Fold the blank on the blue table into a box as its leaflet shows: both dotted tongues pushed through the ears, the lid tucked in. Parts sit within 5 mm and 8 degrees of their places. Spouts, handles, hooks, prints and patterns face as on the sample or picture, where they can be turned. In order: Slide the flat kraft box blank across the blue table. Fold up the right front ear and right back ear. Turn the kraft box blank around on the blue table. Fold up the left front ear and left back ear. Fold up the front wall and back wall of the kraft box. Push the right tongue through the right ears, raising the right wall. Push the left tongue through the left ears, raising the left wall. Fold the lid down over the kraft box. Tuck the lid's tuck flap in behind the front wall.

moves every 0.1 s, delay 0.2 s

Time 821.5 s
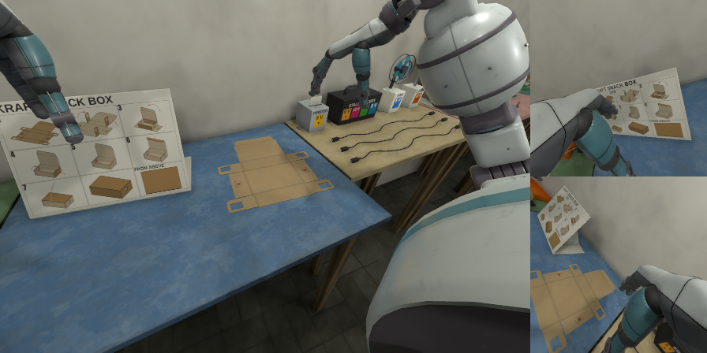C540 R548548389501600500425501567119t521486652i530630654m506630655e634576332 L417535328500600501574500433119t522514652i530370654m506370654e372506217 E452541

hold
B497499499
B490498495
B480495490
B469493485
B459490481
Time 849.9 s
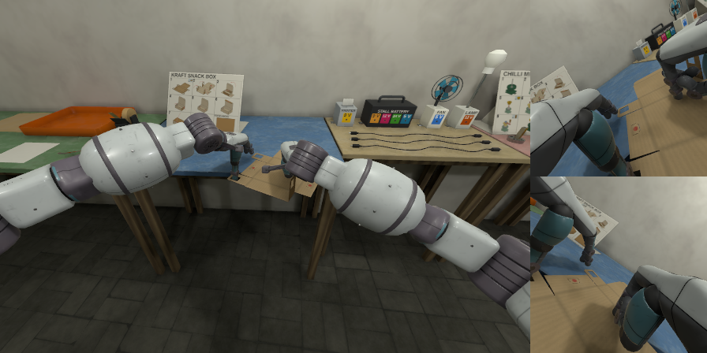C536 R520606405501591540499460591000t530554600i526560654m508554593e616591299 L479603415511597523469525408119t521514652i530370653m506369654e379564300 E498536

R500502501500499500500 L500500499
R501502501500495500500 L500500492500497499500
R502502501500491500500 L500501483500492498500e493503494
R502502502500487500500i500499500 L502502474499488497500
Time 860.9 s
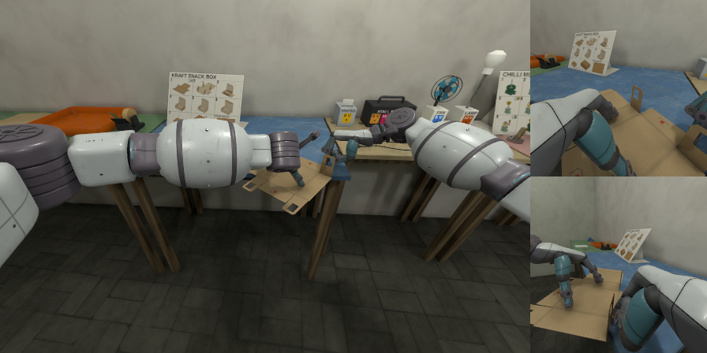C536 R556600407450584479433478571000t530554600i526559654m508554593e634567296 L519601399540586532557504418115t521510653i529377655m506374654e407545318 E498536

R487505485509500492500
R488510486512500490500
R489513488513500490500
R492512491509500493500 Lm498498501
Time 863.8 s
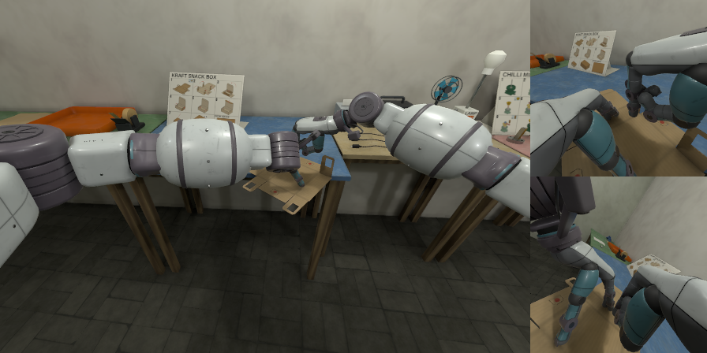C536 R528592406471594515416467543000t530554600i526559654m508554593e632563299 L519601399540586532557504418115t521510653i529377655m506374654e407545318 E498536

R502525501e500512496 L503485495m499498501
R500515501 L496481485500497496500m499500500
R500506499 L485488473503494494500m501502500e478501491
L476499466505492494500e472507488
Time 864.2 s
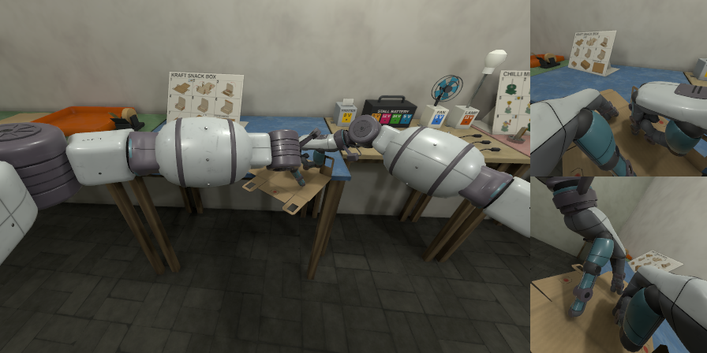C536 R530606406469593517417465543000t530554600i526559654m508554593e632570296 L520599398541586532557503418116t521510653i529377655m504372655e406543317 E498536

L474504465505491494500m501501500e472511487
L474506465505491494500e473514486
L474505465505491493500e476512486
L474505464505491493500e477512486
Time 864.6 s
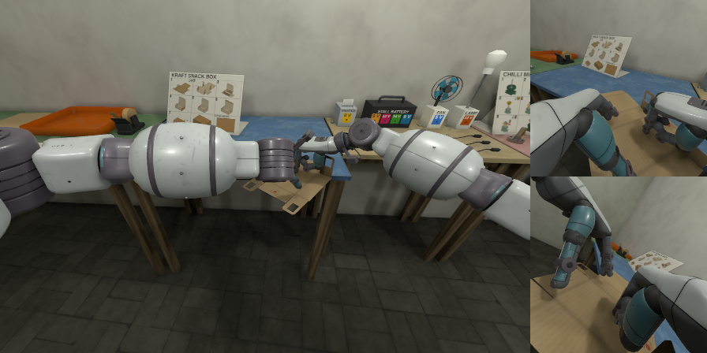C536 R530606406468593517417464543000t530554600i526560654m508554593e633570296 L512596386544580541565503424115t521510653i529377655m505373655e397545313 E498536

L474506464505491494500e478515486
L477512469504492496500e482520487
L481522475502495497500e485532485
L488532485e489540485
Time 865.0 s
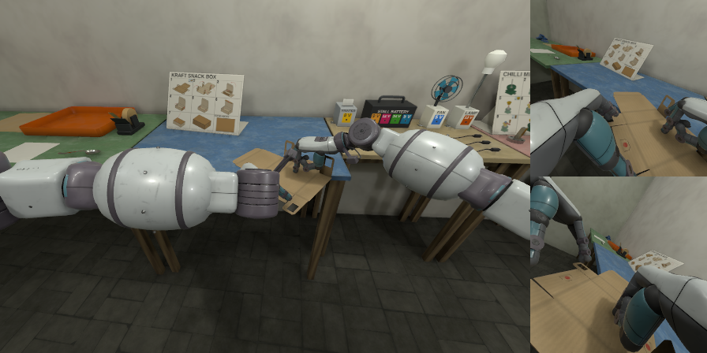C536 R530606406468593517417464543000t530554600i526560654m508554593e633570296 L502597372545572553575502433115t521510653i529377655m505373655e386551307 E498536

L495539494500499499500e496547486
L499531500e500537490
L500515501e502518495
Le500504498
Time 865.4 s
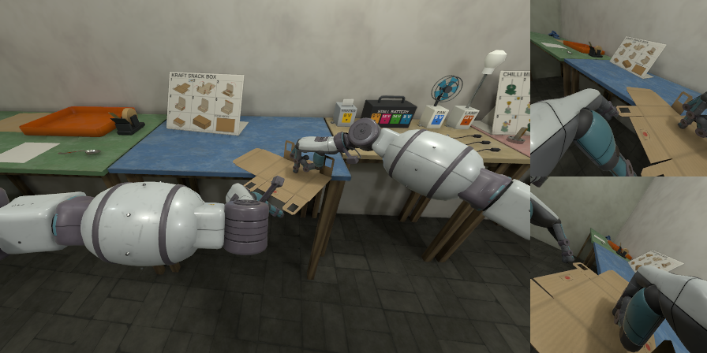C536 R530606407468593517417464543000t530554600i526560654m508554593e633570296 L496609365545569556578501437115t521510653i529377655m505373655e382566302 E498536

L500500500
hold
Le501510497
Ri500498499 Le501521493
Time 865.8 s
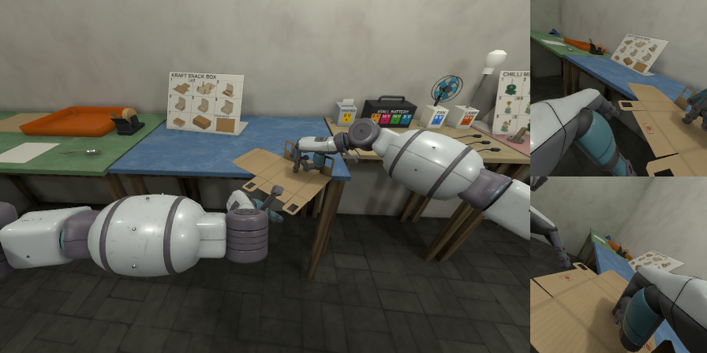C536 R530606407468593517417464543000t530554600i526560654m508554593e633570296 L496612365545569556578501437115t521510653i529377655m505373655e382571300 E498536

L501501500e501528490
Le502530489
Ri499500500 Le503531488
Le503531487
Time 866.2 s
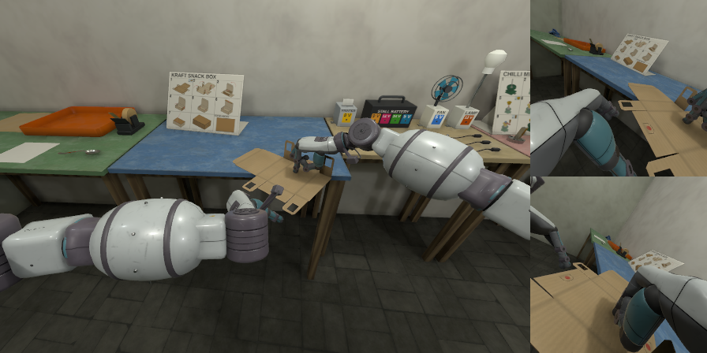C536 R530606406468593517417464543000t530554600i526559653m508554593e633570296 L496612365545570556578501437115t521510653i529377655m505373655e382577298 E498536

Le505530486
Ri500499499 Le506531486
Le507530486
Le508529486
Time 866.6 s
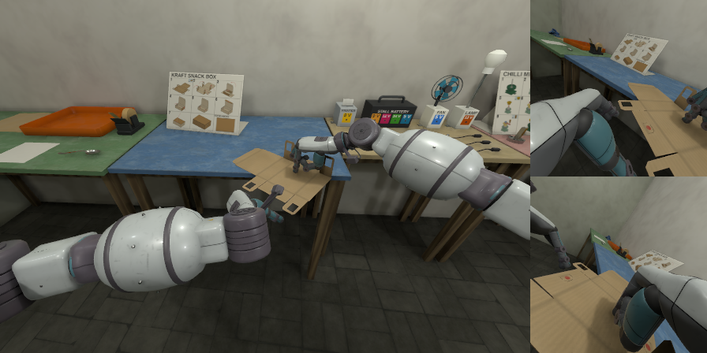C536 R530606406468593517417464543000t530554600i526560654m508554593e633570296 L496612365545570556578501437115t521510653i529377655m505373655e384590293 E498536

Ri499500500 Le506520490
hold
hold
Ri500499499
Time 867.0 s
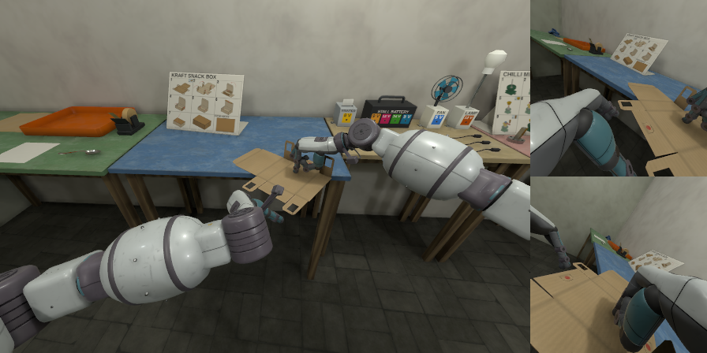C536 R530606406468593517417464543000t530554600i526559653m508554593e633570296 L496613365545570556578501437115t521510653i529377655m505373655e386601287 E498536

hold
hold
Ri499501500 L507499510499500501500
R500505500 L514495519
R500505501 L514485519
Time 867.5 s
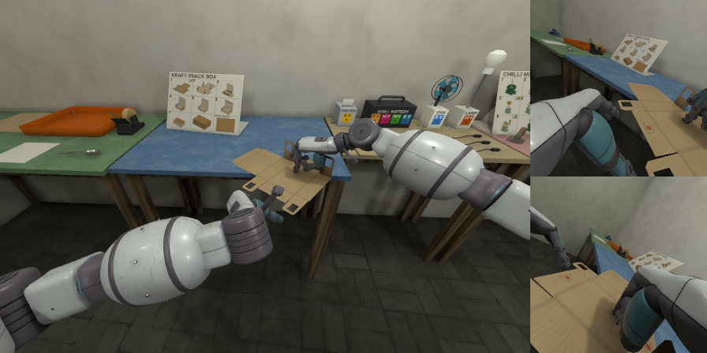C536 R530606406468593517417464543000t530554600i526559653m508554593e633570296 L496613365545569556578501437115t521510653i529377655m505373655e387601287 E498536

Ri499502500 L509475513499500500500e511488516
L509471513e512485518
L514473517e517486519
Ri499502500 L517476519500500501500e521488519
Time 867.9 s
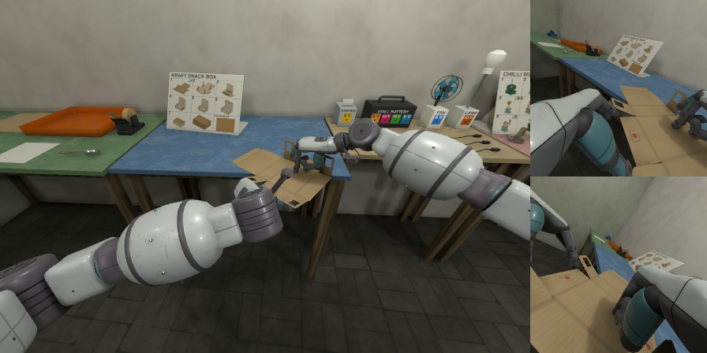C536 R530606407468593517417464543000t530554600i526560654m508554593e632570296 L501605372544570555578500437115t521510653i529377655m505373655e392599293 E498536

L518478521e521487519
Ri499503500 L520484523499500503500e525487520
Ri499503501 L522490526499500504500i501497499e528487520
Ri499504501 L523498527499500506500e530488519
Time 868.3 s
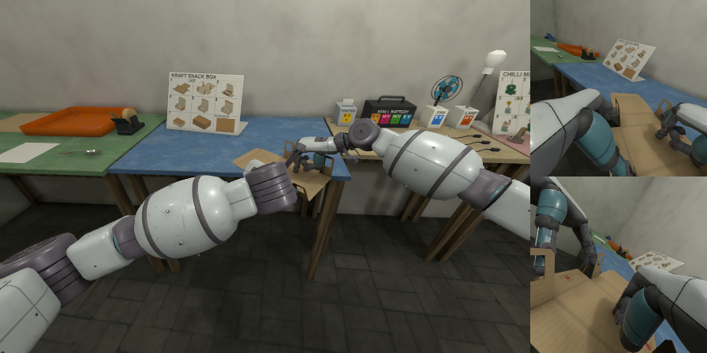C536 R530606407468593517417464543000t530554600i526560654m508554593e632570296 L508595380544571555578501437115t521510653i529377655m505373655e400593301 E498536

L522507526498500507500e530490516
Ri499502500 L519512522498499506500i500497499e526494512
Ri499503500 L515516518499499505500
Ri499504501 L511518514500500503500
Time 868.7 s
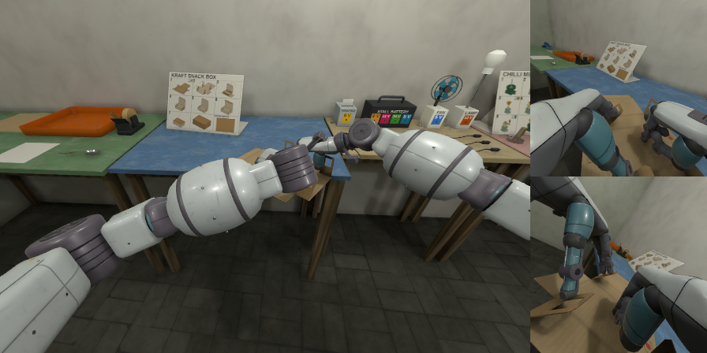C536 R530606407468593517417464543000t530554600i526560654m508554593e632570296 L517596390537576553577506437115t521510653i530377656m505373655e412588309 E498536

Ri499505501 L508516512500500502500
L505511507
hold
Ri499505501
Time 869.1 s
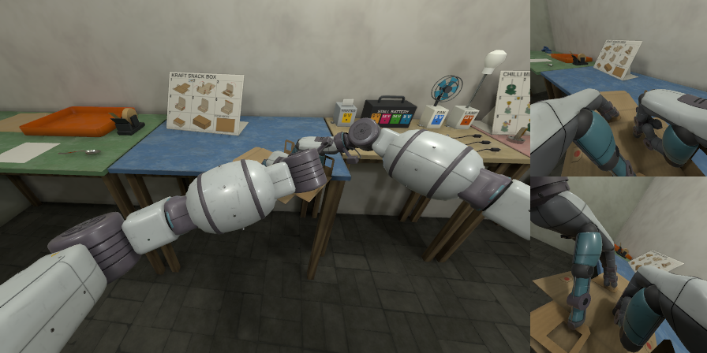C536 R530606407468593517417464543000t530554600i526560654m508554593e632570296 L521601396533578553578509437115t521511653i530377656m505373654e419588311 E498536

Ri499506501 Lt501499500m501501500
hold
L501503501500500501500t501501500i500495498m501499500
Ri498507501 L501500501503500504500t501502499i500494498m500498500
L502497500506500507500t501502499
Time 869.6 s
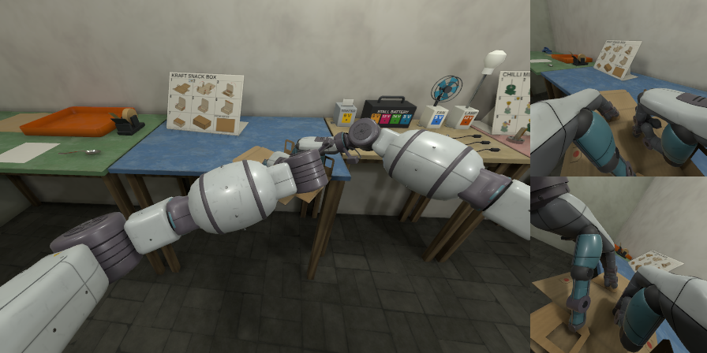C536 R530606407468593517417464543000t530554600i526561654m508554593e633570296 L521602396533578553578509438115t521511653i530377656m506373654e420589311 E498536

L502497500506500507500t501502499
L500496499503500503500t501502500e499494502
Ri498507501 L491486492500501494500e485497497
Ri498507501 L481475483499501487500t500499500i500498499m500502500e470502490
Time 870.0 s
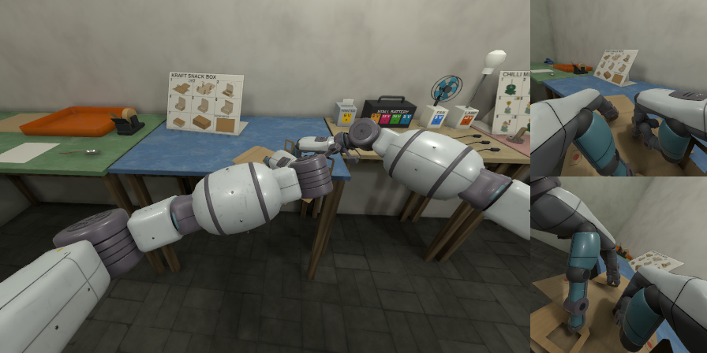C536 R530606407468593517417464543000t530554600i526561654m508554593e632570296 L521600395527577558576520438119t522512652i530375655m506371654e421587312 E498536

Ri498507501 L471482472498501485500t499501499i500495498m500498500e460511482
Ri498507501 L468498466498500486500t499504498i500491496m500495498e457518476
Ri498507501 L469517466498500491500t499509496i500486494m500491496e460521472
L475528471t500510495i500490495m500489494e467520474
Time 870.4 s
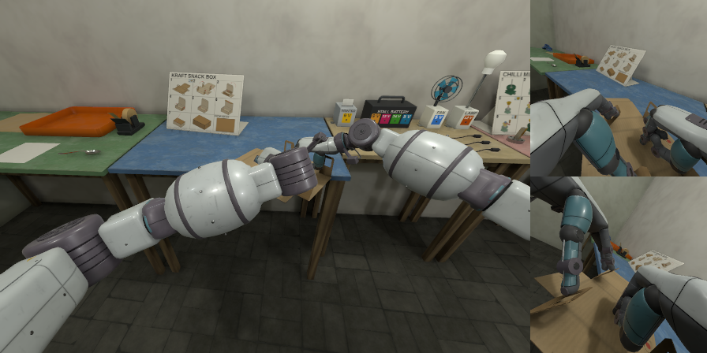C536 R530606407468593517417464543000t530554600i525562654m508554593e633570296 L514593387540572556578506437119t522513652i529376655m506371654e411588309 E498536

L488529485499500498500t500510494i500488493m500489493e484516483
L501525498t499509494i501486492m500491494e499512493
L508519507499499499500t500506496i501488493e509508499
L510519508498499499500i500493495e511508500
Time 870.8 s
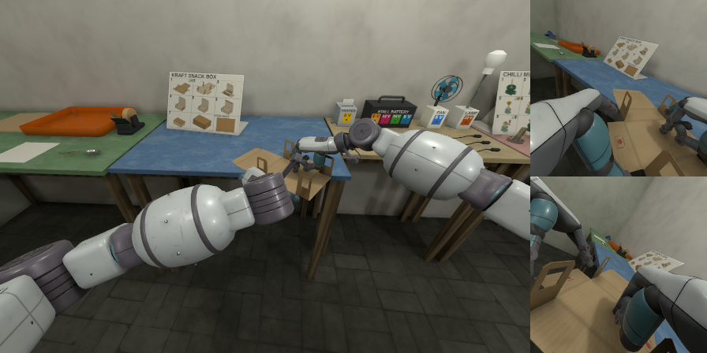C536 R530606407468593517417464543000t530554600i525562654m508554593e633570296 L506602377545570556578500437119t522525646i529365651m506358647e399596299 E498536

L509519508498499499500e510508500
L509518508499499499500e510507500
L509517510e510506501
L510514512e511504502
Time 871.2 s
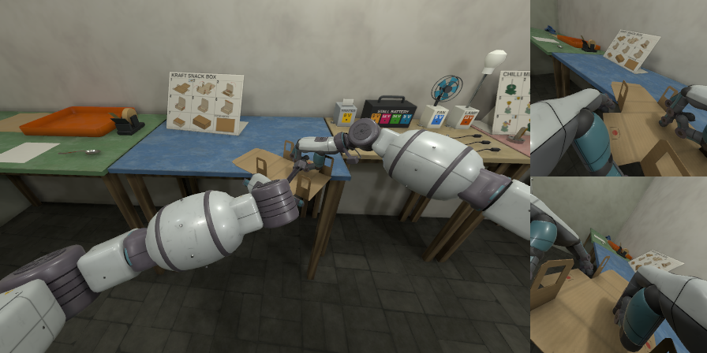C536 R530606407468593517417464543000t530554600i525562654m508554593e632570296 L510610380545571555579498438119t522529643i530356644m506354645e402599298 E498536

L511511514e513503504
L512507515e513501505
L508505510e509500504
Ri499506501 Li501500500
